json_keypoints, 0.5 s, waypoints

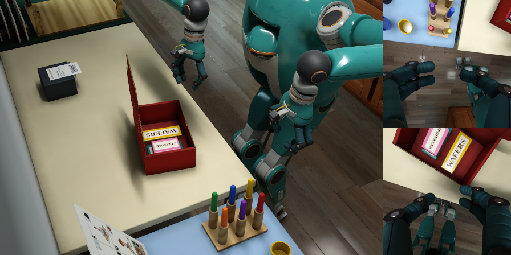R 425 23 195, 14 5 -99, 29 -96 0, 40, tips 0 -29 145, 12 28 147, -12 27 146. L 385 419 255, 6 -14 -99, 0 -99 14, 36, tips 0 27 130, 12 -26 131, -12 -26 130. Base. Camera 1009 1005 1039, -38 -63 -67, -86 51 1
{"right": {"points": [408.4, 17.1, 313.6, 416.9, 51.1, 195.1, 433.9, -5.9, 194.9], "thumb": [0.0, -28.7, 145.0], "index": [11.5, 28.3, 147.0], "middle": [-11.5, 27.5, 146.3]}, "left": {"points": [377.6, 436.2, 373.3, 384.6, 391.6, 258.7, 384.8, 446.9, 250.8], "thumb": [0.0, 27.2, 129.5], "index": [11.5, -25.6, 130.9], "middle": [-11.5, -26.0, 130.5]}, "base": [0.0, 0.0, 0.000]}

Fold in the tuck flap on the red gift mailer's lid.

{"right": {"points": [408.8, 16.7, 313.6, 417.4, 50.5, 195.0, 434.3, -6.1, 194.8], "thumb": [0.0, -28.8, 145.0], "index": [11.5, 28.4, 147.1], "middle": [-11.5, 27.6, 146.8]}, "left": {"points": [377.9, 435.8, 373.4, 384.9, 391.1, 258.8, 385.1, 446.7, 250.9], "thumb": [0.0, 27.4, 129.6], "index": [11.5, -25.8, 131.0], "middle": [-11.5, -25.9, 131.3]}, "base": [-3.4, 84.5, -0.115]}
